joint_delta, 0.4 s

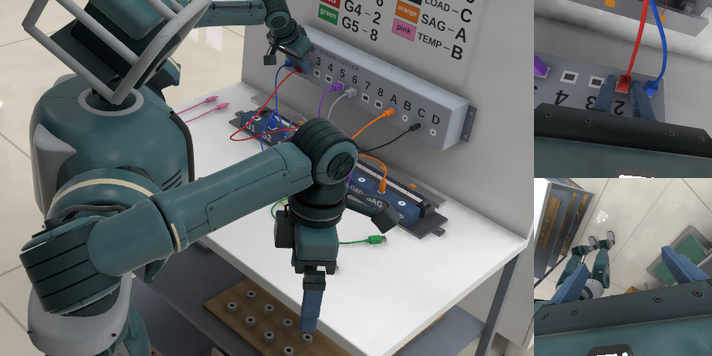R joints 7 123 20 109 -49 102 -153, 312 -365 412, 0 0 -100, 0 -100 0, 110. L joints 82 94 -82 83 72 -61 35, 421 700 199, 41 38 -83, -67 74 0, 25. Torso joints 485. Base. Camera 171 -1109 1090, 9 82 -56, 100 -5 8

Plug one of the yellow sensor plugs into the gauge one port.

L499503500505498501503501 B500500500
